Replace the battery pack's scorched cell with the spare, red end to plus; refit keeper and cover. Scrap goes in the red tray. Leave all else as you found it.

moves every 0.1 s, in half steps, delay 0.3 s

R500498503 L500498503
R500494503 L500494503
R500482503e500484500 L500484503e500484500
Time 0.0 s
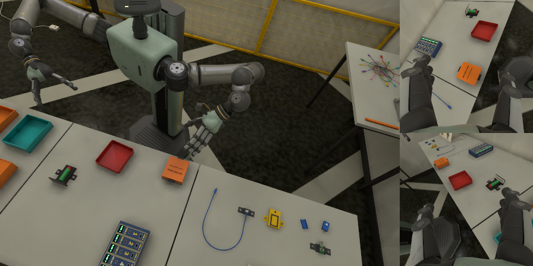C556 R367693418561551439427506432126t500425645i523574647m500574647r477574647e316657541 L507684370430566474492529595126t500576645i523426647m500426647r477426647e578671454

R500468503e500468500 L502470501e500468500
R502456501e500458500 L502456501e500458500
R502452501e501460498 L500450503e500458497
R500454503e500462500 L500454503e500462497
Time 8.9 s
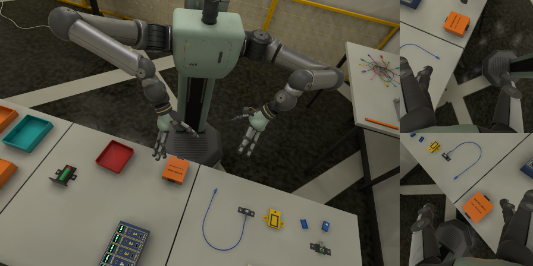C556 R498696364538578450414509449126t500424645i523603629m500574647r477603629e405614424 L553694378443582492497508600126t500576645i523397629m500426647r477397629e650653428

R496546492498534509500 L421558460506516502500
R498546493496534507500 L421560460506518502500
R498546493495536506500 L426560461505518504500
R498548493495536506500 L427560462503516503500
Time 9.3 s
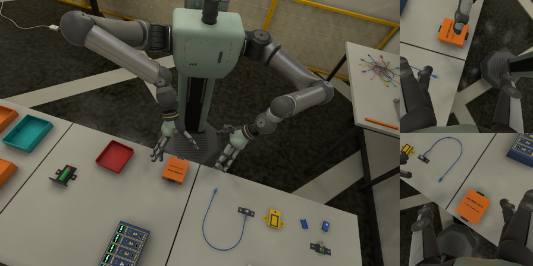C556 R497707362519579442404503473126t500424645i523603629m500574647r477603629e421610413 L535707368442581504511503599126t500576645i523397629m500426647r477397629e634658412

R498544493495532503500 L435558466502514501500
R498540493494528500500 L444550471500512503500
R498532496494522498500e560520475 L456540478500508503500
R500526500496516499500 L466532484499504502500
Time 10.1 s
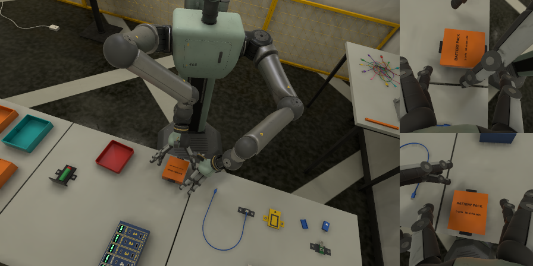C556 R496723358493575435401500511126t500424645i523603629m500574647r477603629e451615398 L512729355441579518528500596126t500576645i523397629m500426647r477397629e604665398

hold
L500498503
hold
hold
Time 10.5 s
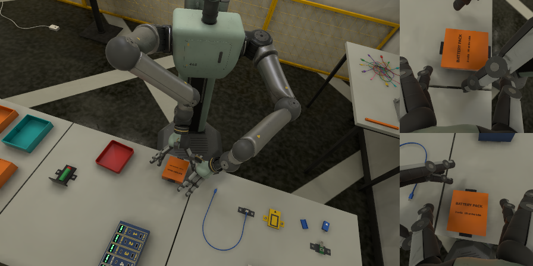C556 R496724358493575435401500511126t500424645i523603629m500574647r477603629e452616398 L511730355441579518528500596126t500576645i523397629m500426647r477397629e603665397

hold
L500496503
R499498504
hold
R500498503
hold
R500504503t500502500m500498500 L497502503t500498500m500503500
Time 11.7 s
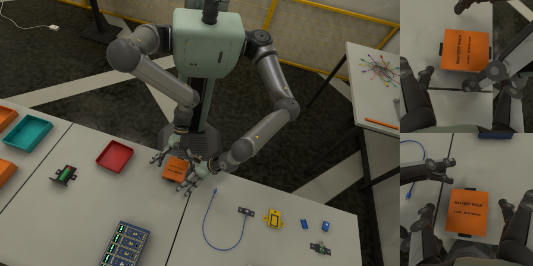C556 R495728358492575435401500512121t500430645i523603629m500568647r477603629e452619396 L509732355441579518530500595123t500571645i523397629m500431647r477397629e600666397

R502524504t500501499m500499499 L499524504t500499500m500501500
Rt500499498i500501499m500505497r500501499 L502524504t500489503i500502502m500518503r500502502
Rt500508501i500502498m500487501r500502498 L500518503t500499500i500501500m500499500r500501500
R499498502t500499499i500504497m500502499r500504497 L500508503t500500499
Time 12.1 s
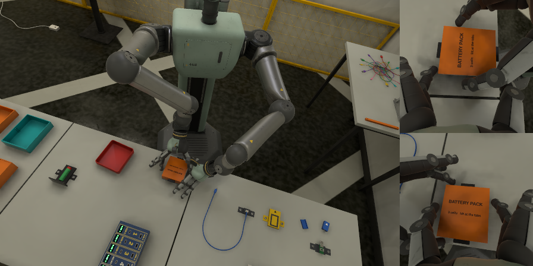C556 R494734358492575435401500513106t500435647i523601631m500559649r477601631e451626394 L507737354441579519530500595118t500570646i523397629m500435647r477397629e598668397

Rt500500499i500504496m500503499r500504496 Li500499499m500492498r500499499
Rt500498499 Lt500503498m500493498
Ri500502498m500503499r500502498 Li500498498m500495498r500501500
Rt500503500m500498500 Lt500497499i500497497m500500499r500498498
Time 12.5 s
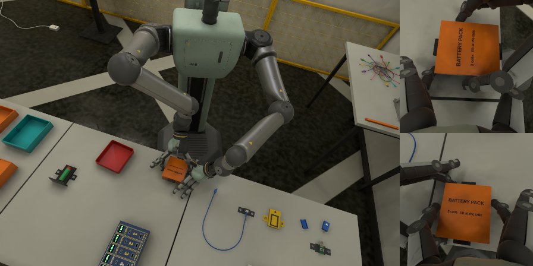C556 R495735359492575435401500513106t500436645i523601631m500560647r477601631e451627394 L507740354441579518530500595115t500567646i523401632m500435647r477400632e598670397

Rt500506500m500495500 Lt500493500m500505500
Rt500506500m500495500 Lm500507500
Rt500504500m500495500 Lm500506501
Rm500495500 Lm500506501
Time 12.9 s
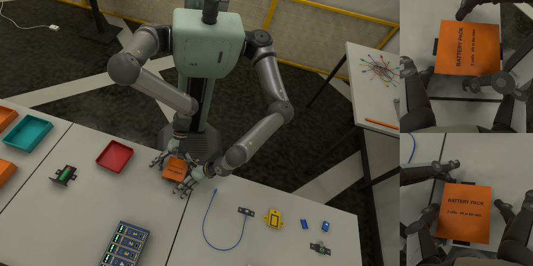C556 R495735358492575435401500513106t500437645i523603629m500561647r477603629e451627394 L507740354441579518530500595116t500567644i523401632m500433646r477400631e598670397

Rm500495500 Lm500506501
Rt500502500m500495500
Rt500503500m500495500 Lt500497500m500506500
Rt500502500m500495500 Lt500496500
Rt500509501i500498502m500484500r500498502 Lt500496500m500506500
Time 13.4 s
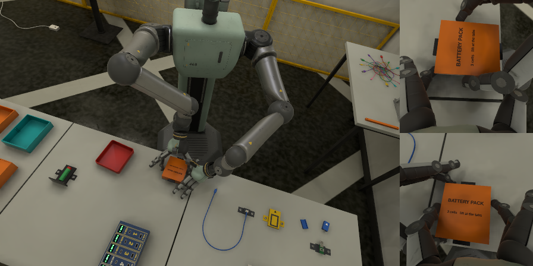C556 R495735358492575435401500513096t500441645i523603629m500554647r477603629e451627394 L507740354441579518530500595107t500563645i523401632m500439646r477400631e598670397

Rt500525500i500494505m500462495r500494505 Lt500501500m500506500
Rt500540496m500443485 Lm500506501
Rt500541495i500494505m500441483r500494505 Lt500490502i500498498m500517501
Rt500543493i500494505m500440480r500494505 Lt500472501i500501500m500539497r500501501
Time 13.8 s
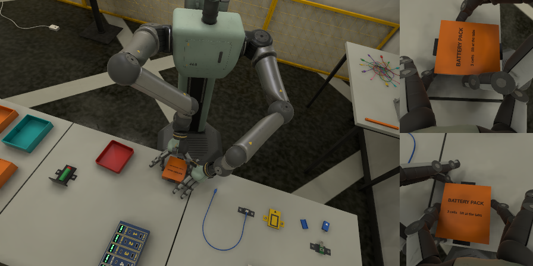C556 R494735358492575435401500513091t500442645i523602629m500552646r477602629e451627394 L507740354441579518530500595102t500562644i523401632m500442646r477400631e598670397

Ri500494505r500494505 Lt500457497i500503503m500559487r500504503
Ri500493505r500493505 Lt500456496i500505504m500560485r500507505
Ri500494504r500494504 Lt500456495i500505504m500562483r500508506
R500494503 Li500505504r500506505
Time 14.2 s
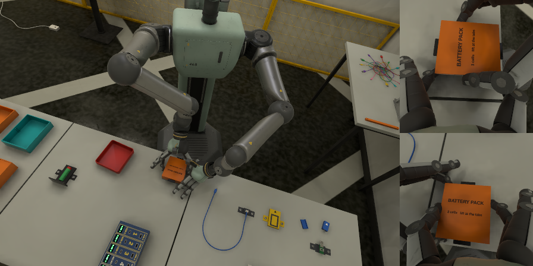C556 R495735358491575435401500513088t500445645i523595635m500551646r477595635e451627394 L507740354441579518530501595098t500561645i523403634m500445646r477400632e598670397

R500492503t500541494i500496503r500496503 Lr500506505
R500488503i500496503r500495503 Li500503502
R500484503r500497502 Lr500508506
R500480503i500501499r500500499 Li500502501r500509506
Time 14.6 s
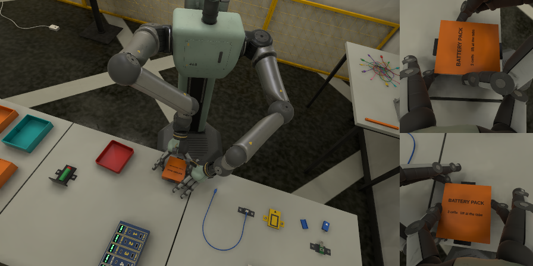C556 R495735358491576435401500513088t500445645i523589640m500551646r477589640e451627394 L507740354441579518530501595097t500559645i523408638m500445646r477402633e598670397

R502474504500500497500r500500499
R502472501r500499500 Li500502501
R500474503r500495503 Li500504502r500507505
R500474503r500494503
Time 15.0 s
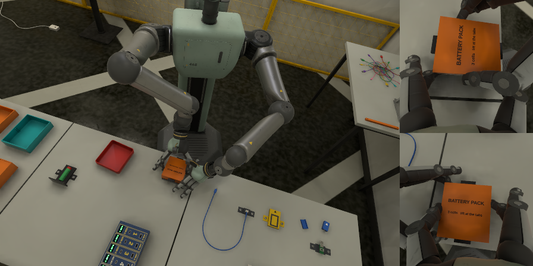C556 R494733358491575435401499513088t500445645i523586642m500551646r477585642e451625394 L507740354441579517530501596096t500559645i523411640m500445646r477405635e598670397

R500478503 Li500504502
Li500504502
R502496501r500498501
Li500504502
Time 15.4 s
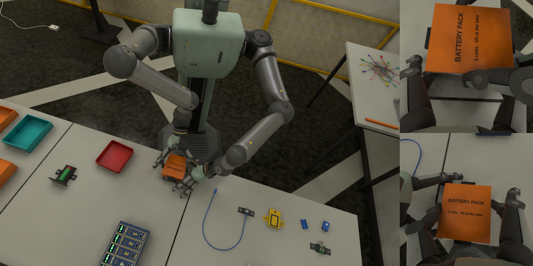C556 R494727358492576435401500513088t500445645i523584643m500551646r477581644e448621396 L507740354441579517530502595096t500559645i523415642m500445646r477404635e598670397

hold
L500498503500500500500
Li500502501
hold
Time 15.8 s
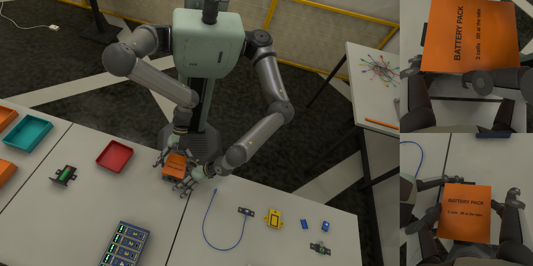C556 R495726358492576435401500513088t500445645i523584643m500551646r477578645e448621396 L507740354441579517530502595096t500559645i523418644m500445646r477404635e598670397

Li500502501r500507504
L500498503500500500500
hold
hold
Lr500507504
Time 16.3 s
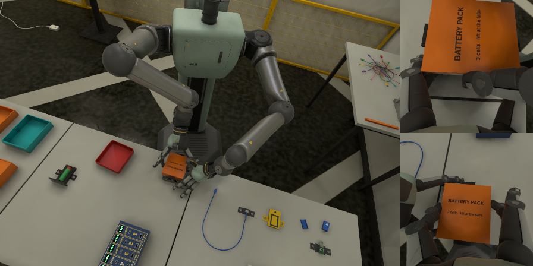C556 R495726358492576435401500513088t500445645i523584643m500551646r477578645e448621396 L507740354441579517530502595096t500559645i523421645m500445646r477406636e598670397

R499498502 Lt500463498m500555489r500505503
R484494507 Lt500485501m500524500r500502501
R463492513 Lt500501500m500500501r500499500
R439490504500502503500 Lm500499500
R422490484
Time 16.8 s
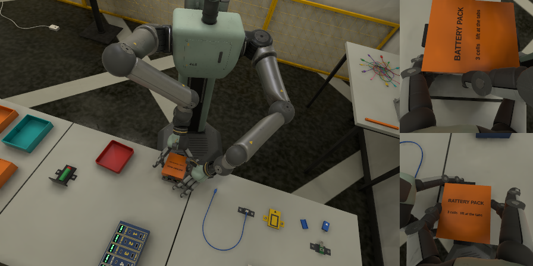C556 R494726358492576435401500513088t500445645i523584643m500551646r477578645e448621396 L507739354441579516530503595097t500559645i523422645m500445646r477408637e599670397

R423492458e384536533 Lt500501500m500501500r500500499
R428496437e378562536 Lt500502500m500499500r500499499
R429498427e401556537 L502488501504502498500t500506500i500494497m500495500
R431498426e426542535 L502476504t500508500i500486492m500492500r500495497
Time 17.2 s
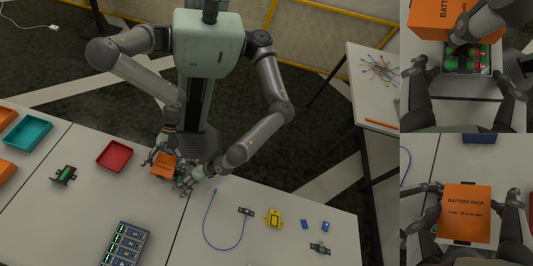C556 R479724355490576435401499514088t500445645i523584643m500551646r477578645e428622402 L507739354441579516530503595102t500561645i523422645m500442646r477407637e599670397

R444502437e443546528 L502464504503500500500t500505500m500494500r500493494
R454512448 L502458504t500501500i500487491m500497500
R470530467 L492460504502500504500i500488491r500495496
R486546483 L481468504504500508500i500490492
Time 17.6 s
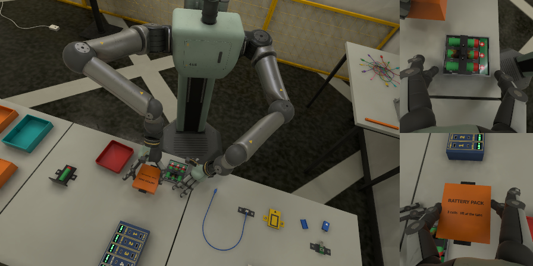C556 R464725339490576436401499514088t500445645i523584643m500551646r477578645e410633409 L507735354442579518530500595115t500568645i523411640m500435646r477403634e598668397

R497544495 L473478504505500512500i500492494
R502532501 L469488505505500512500
R502524504 L469496508505500512500
R502520504 L472496508505500512500
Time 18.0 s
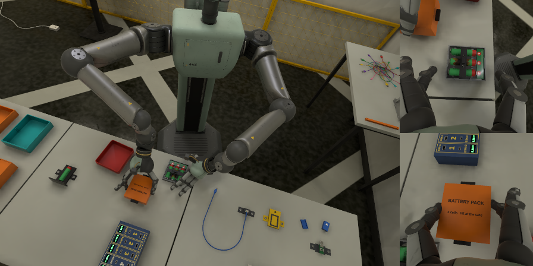C556 R459733333490576436401499514088t500445645i523584643m500551646r477578645e408638410 L504729354438576520530500595115t500567645i523401632m500435646r477397629e598666396

R503512503 L482498506
L496498502
hold
hold
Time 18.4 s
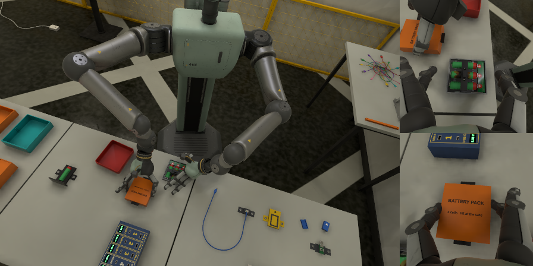C556 R459738334490576436401499514088t500445645i523584643m500551646r477578645e409642409 L497728355432570523531498595114t500567645i523397629m500435646r477398629e595669396

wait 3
L503498503
hold
R502498501498500499500
L502498504
hold
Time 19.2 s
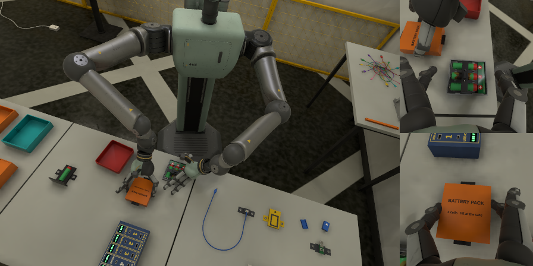C556 R460738334490576436401498514088t500445645i523584643m500551646r477579645e409642408 L497728355432570523530499595114t500567645i523397629m500435646r477398629e594669396

Rt500526499i500503498m500460494 Lt500497500m500504500
Rt500504500i500501500m500493500r500499500 L502500501t500494500m500507500
Rt500499500m500501500r500501500 L502502501t500491500m500510500
Rr500500501 L502502501t500490500m500511500
Rt500499500r500500501 L502502501t500492500m500511500
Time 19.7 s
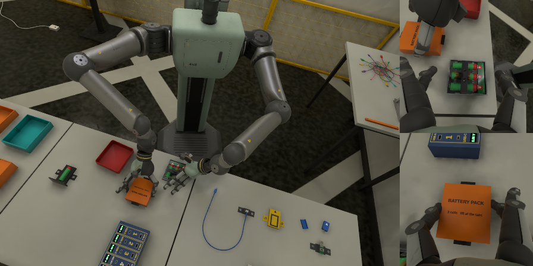C556 R460738334490576435401499514088t500445645i523584643m500551646r477579645e409642409 L497728355432570523530499595113t500566645i523397629m500435646r477398629e595669396

Ri500499501m500500501r500500499 L502502501499500502500t500493500m500512500
R500490503t500496501i500503498m500504501r500504497 L502502501t500494500m500512500
R500472503t500492500i500510494m500509500r500514491 L502502501t500493500m500512500
R503454505501502498500i500511492m500507500r500515491 L502502501t500492500m500512500
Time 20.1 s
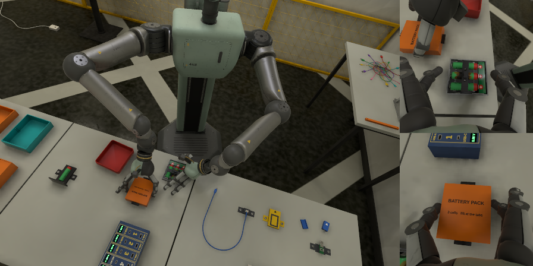C556 R460738333490576435401499514093t500442644i523585643m500554646r477580645e409642408 L497729355432570523530499595090t500556645i523397629m500449646r477398629e594670396

R503448515504510498500t500496500i500509494r500515490 L502502501500498500500t500491500m500512500
R502452523507518495500t500499500i500511491m500501500r500512491 L502502501t500491500m500512500
R503466531509524492500t500502500e522472490 L503502503499500502500t500491500m500512500
R502478538511530493500r500506495 L503504503t500491500m500512500
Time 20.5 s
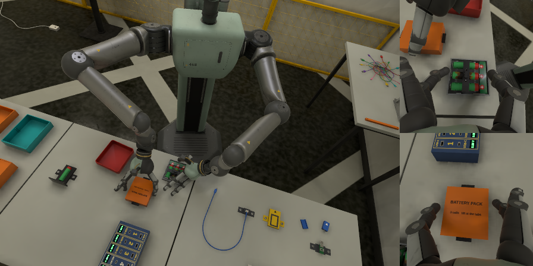C556 R460733334490576436401499515106t500437645i523589640m500560647r477589639e408640410 L497730355432569522530499595072t500550645i523397629m500461646r477398629e594670396

R502484541511532493500i500506495 L502504501t500490500m500510500
R503484539512532492500i500506495 L502504501t500489500m500505500
R502486541512532492500i500506495e529472488 L500504503t500488500m500504500
R502486541512532492500e535458490 L500504503t500488500
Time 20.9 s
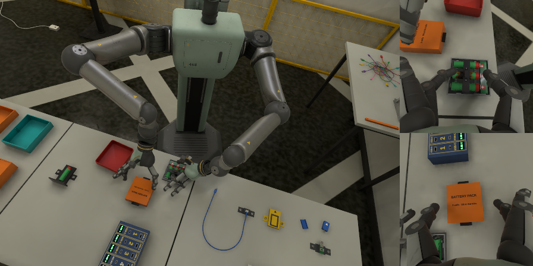C556 R459725341482581444406503534107t500437645i523595635m500561647r477601630e413633408 L497731355431569522530500595046t500540645i523397629m500476646r477398629e594671396

R502486541512532492500i500504496e531460495 L502502504t500488500
R502486541512532492500i500502498e527464496 L503504503t500494498i500501501m500510497
R501486540512530492500e523464501 L502504501t500499500i500500499m500501500
R501484540512532492500i500503497e519468503 L500504503t500498500m500499500
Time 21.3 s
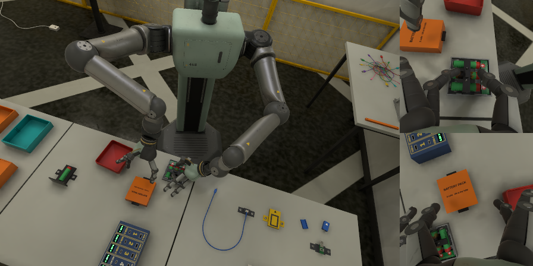C556 R459723349476586455416505554106t500438645i523600631m500561647r477602629e417627407 L497732354431569522530500595031t500529645i523397629m500481646r477398629e594671397

R501486540512532492500e514480502 L500504503t500496499i500500499m500503499
R502486538512530492500e512478505 L502504501t500484495i500501501m500521491r500503502
R500488537511528493500e512478505 L500504503t500499500i500497497m500498501r500500499
R503488531510524495500e507484504 L502502504t500500501i500497498r500499499
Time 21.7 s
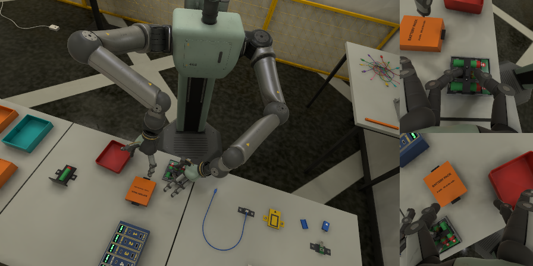C556 R459720359472592471434504575106t500438645i523600631m500561647r477602629e421618408 L497733355431569522530500595022t500523645i523400632m500483646r477398629e594672397

R502490523507518495500e506490502 L502502504t500505503i500496496m500486505
R501494514505510497500e503492503 Lm500493502
Re503496500 L500498503t500501501
R500498503
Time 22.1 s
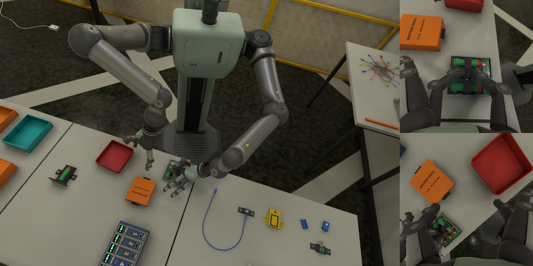C556 R459718366472595483450501587106t500438645i523600631m500561647r477602629e423614409 L497734354431569522530500595015t500519644i523400632m500485646r477398629e594673397

hold
hold
R504498501500508497500t500503500i500502498m500498500 Lt500496500m500504500
R506500500500516494500t500506500m500494500 Lt500494500m500506500
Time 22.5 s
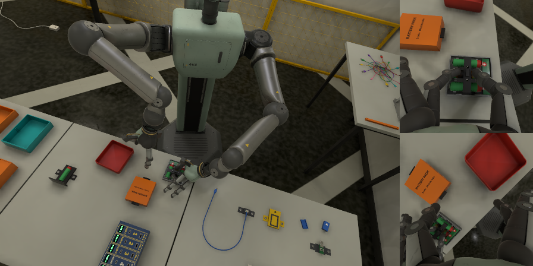C556 R459717367473595486453500588106t500438645i523600631m500561647r477602629e423613410 L497734354431569522530500595021t500520645i523398629m500481647r477397629e594673397

R507500501501524490500t500509500m500491500
R507502501500528487500t500510500m500489500 Lt500494500m500506500
R510502501500532487500t500508500i500503497m500489500 Lt500494500m500506500
R510500501500534487500t500506500m500488500 Lt500494500m500506500
R510500501502534486500t500505500m500488500 Lt500500499m500506500
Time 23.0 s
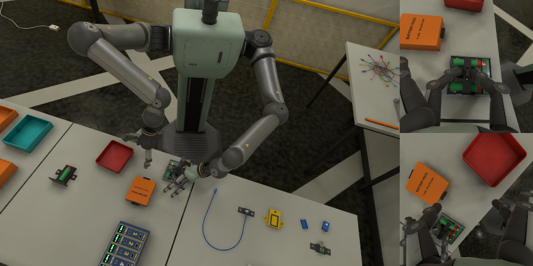C556 R460718367477597490466502594094t500443645i523599632m500555647r477602629e421615410 L497734354431569522530500595012t500516645i523398629m500486647r477397629e594673397

R508502499502534486500t500506500m500489500 Lt500498499m500502499
R508502499502534486500t500508500m500495500 Lt500492497i500502502m500511495r500502502
R508502499500532487500t500509500m500496500e490510502 Lt500485494i500504504m500518490r500506505
R510502501500530487500t500509500 Lt500481492i500506505m500524487
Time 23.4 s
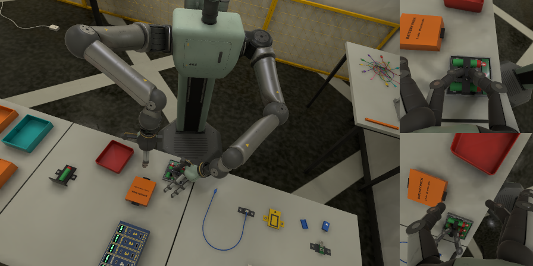C556 R462718367485599495491503600074t500450645i523599632m500541647r477602629e418619410 L497734355431569522530500595006t500513646i523398629m500490648r477397629e594673397

R512500502502528488500t500498500m500497500 Lt500483492i500506505r500506505
R511500499501524490500t500503500i500503498m500490499r500498501 L502490501t500488495i500506505m500517492r500506505
R511500499499518492500t500501500i500504497m500499500r500501500 L502480501t500492497i500506505m500511495r500506505
R513500500500514494500t500505500 L502470501i500507505r500507505
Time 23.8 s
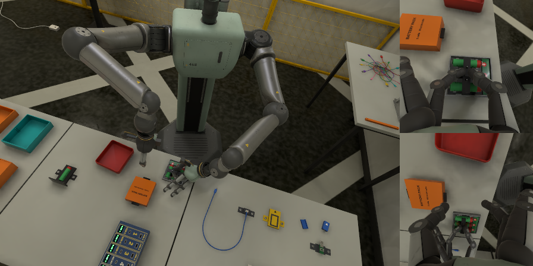C556 R464719366493600498513502599062t500458645i523599632m500537647r477602629e415620411 L497734355431569522530500595003t500512645i523400632m500491647r477401633e594673397

R517500499500510497500t500501500m500502500 L504462501
R532500493t500504500m500502500 L517458499
R549502489i500502498 L534460494i500504502r500503502
R557504488500500500500 L557474485i500505503r500504502
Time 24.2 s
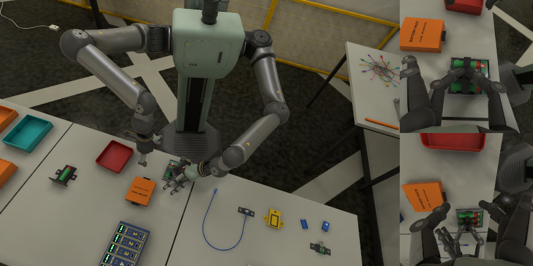C556 R466720366499600500528501596056t500459645i523602630m500533647r477602629e413622411 L497731354431569522530500595003t500511645i523407638m500491647r477408638e594671396

R557502485m500501500 L578492479e533480504
R557502485 L590500474i500505503e535480506
R557502485e552500473 L597500472r500504502e530480507
R556504487e553500474 L599500473e525478505
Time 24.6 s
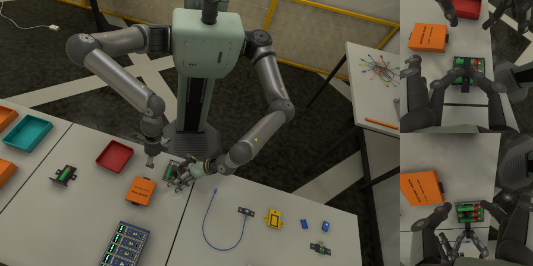C556 R476721363500600500530500595055t500462645i523601631m500535647r477603629e423623405 L506723352431569522530500595003t500512645i523414641m500491647r477413641e601666397

R556504487 L599502473i500501500r500504502e519470503
R546512489 L596502473e512466502
R535520493 L597500472500498500500i500501500r500503501e507464498
R518528497 L595500471i500502501r500503501e494464495
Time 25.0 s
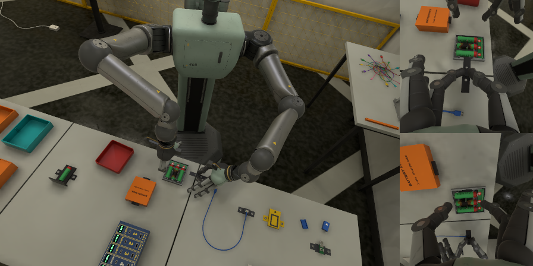C556 R489722360499600500530501595055t500463645i523601631m500535647r477603629e434623400 L527724346431569521530500595003t500512645i523418644m500491647r477417643e609661399

R506532500 L593502474500500497500i500503501r500503501e478466492
R499522502 L589502475500500497500
L580500476
L560498485i500501500m500513494
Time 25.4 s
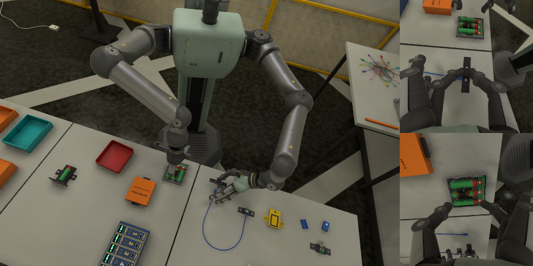C556 R495726358499600500530501595055t500463645i523601631m500535647r477603629e438625397 L546724340430569521529500596003t500512645i523419644m500491647r477421644e611655399

L538498493
L518498500m500512495
hold
hold
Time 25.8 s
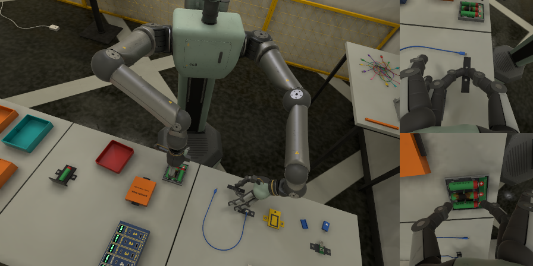C556 R495729358500600500530501595055t500463645i523601631m500535647r477603629e438627396 L564725334431569521529500596003t500512645i523422645m500491647r477422645e605651397

hold
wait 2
L495500506
hold
hold
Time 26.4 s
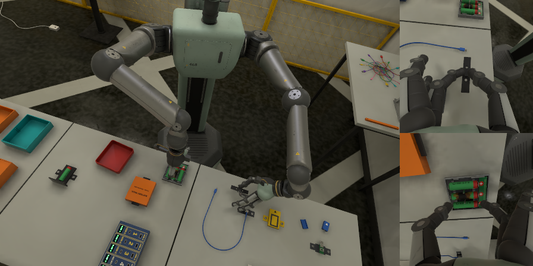C556 R495729358500600499530501595055t500463645i523601631m500535647r477603629e438627396 L566725334431569521529500596003t500512645i523422645m500491647r477422645e605651397

hold
R499512502501500498500
R496526502
R496526502
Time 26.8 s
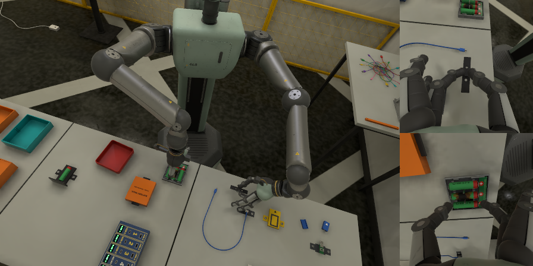C556 R495729358500600499530501595055t500463645i523601631m500535647r477603629e438627396 L565725334431569521529500596003t500512645i523422645m500491647r477422645e605652397

R497518500
R499516502
R500514503 L498498506
R500508503
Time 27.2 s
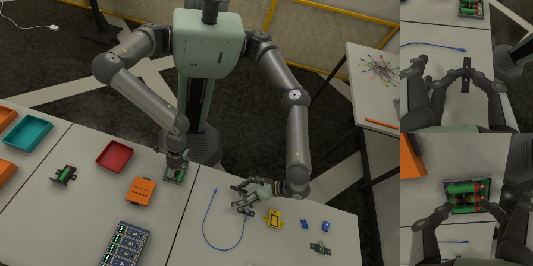C556 R495734358500600500530500595055t500463645i523601631m500535647r477603629e438630395 L565725334431569521529500596003t500512645i523422645m500491647r477422645e605652397

hold
hold
Rt500503500i500502498m500497500
Rt500505500m500495500
hold
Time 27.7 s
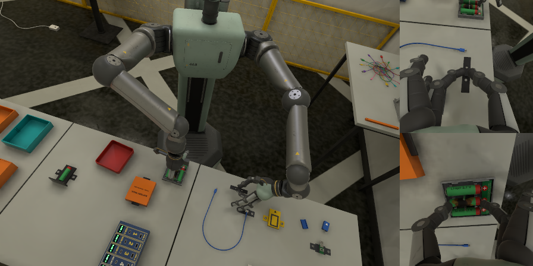C556 R495736358500600500530500595054t500463645i523601631m500535647r477603629e439631395 L565725334431569521529500596003t500512645i523422645m500491647r477422645e605652397

Rt500505500i500502498m500499500
Rt500505500m500501500
Rt500505500
Rt500505500
Rt500505500
Rt500506498i500501499m500490498r500498502
Rt500512497i500498501m500480496r500494505
Rt500517495i500495504m500473492
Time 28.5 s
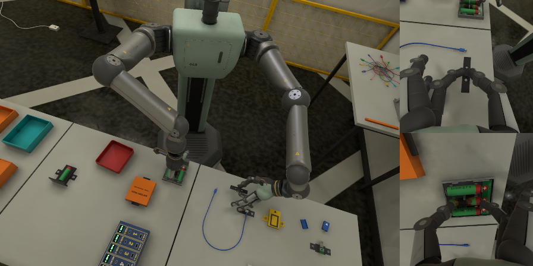C556 R495736357500600500530500595048t500468645i523600631m500534647r477603629e438631395 L565725334431569521529500596003t500512645i523422645m500491647r477422645e605652397

Ri500494505m500476493r500494505
Ri500495504r500494505
Ri500497502r500494505
Ri500497502r500493505
Rr500493504
